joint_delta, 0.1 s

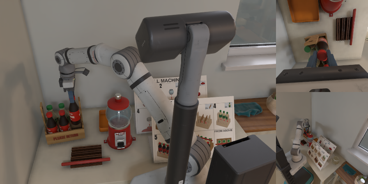R joints -31 41 68 0 72 134, 617 334 247, -1 -1 -100, -98 22 1, 28. Torso joints 466. Base. Camera -440 413 943, 78 -32 -54, -37 -93 1

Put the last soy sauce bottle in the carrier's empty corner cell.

R502500506504492492472 B500500500
